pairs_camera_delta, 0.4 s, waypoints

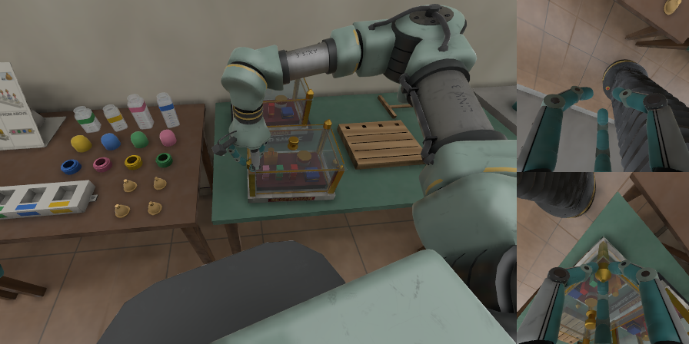R -20 -25 587, 0 62 78, -30 -75 59, 19, tips 0 -16 146, 15 9 146, -16 9 146. L -418 172 326, 0 62 79, 46 -70 55, 34, tips 0 25 146, 21 -13 147, -22 -13 147. Base. Camera 636, 0 -62 -79

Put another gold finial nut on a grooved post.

R: position x=+0 y=+9 z=+12 rotation rx=+0.0 ry=-0.1 rz=+0.0 grip=-15 thumb thumb_x=+0 thumb_y=+11 thumb_z=-5 index index_x=-13 index_y=-9 index_z=-7 middle middle_x=+14 middle_y=-8 middle_z=-8 | L: position x=+0 y=+0 z=+0 thumb thumb_x=+0 thumb_y=+0 thumb_z=+0 index index_x=+0 index_y=+0 index_z=+0 middle middle_x=+0 middle_y=+0 middle_z=+0 | base forward=+0 left=+0 turn_left=+0.0
